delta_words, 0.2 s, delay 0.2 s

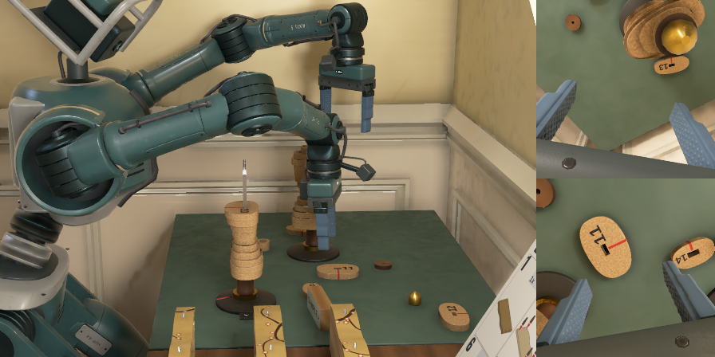R 110 560 1574, 5 100 -2, -23 -1 -97, 70. L 156 373 1738, 0 100 0, -72 0 69, 92. Base. Camera 644, 0 27 96, 100 0 0

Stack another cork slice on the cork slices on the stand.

R right 23 down 48 away 15 tipaway 1 ccw 13 tipleft 3 L right 0 tipaway 0
